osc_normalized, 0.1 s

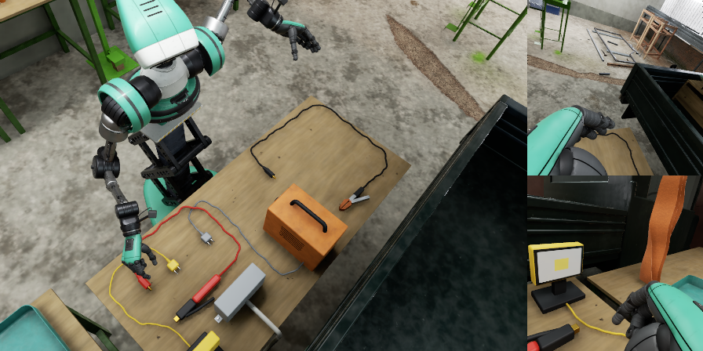R 445 -523 1012, 59 2 -81, 43 -85 29, 26, tips 15 19 124, 15 75 125, 6 43 74, -10 41 66, -22 40 60. L 428 315 1426, 80 -21 -55, -18 -98 12, 96, tips 15 12 123, 21 -106 124, 4 -106 125, -13 -107 122, -28 -104 102. Base. Camera 887 -654 2281, -26 46 -85, 78 61 10

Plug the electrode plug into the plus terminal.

[-0.069, -0.024, -0.100, 0.198, 0.048, -0.145, 0.47, 0.000, 0.000, 0.000, 0.000, 0.000, 0.000, 0.000, 0.000, 0.000, 0.000, 0.000, 0.000, 0.000, 0.000, 0.000, 0.000, 0.000, 0.000, 0.000, 0.000, 0.000, -1.00, 0.000, 0.000, 0.000, 0.000, 0.000, 0.000, 0.000, 0.000, 0.000, 0.000, 0.000, 0.000, 0.000, 0.000, 0.000, 0.000, 0.000, 0.000]
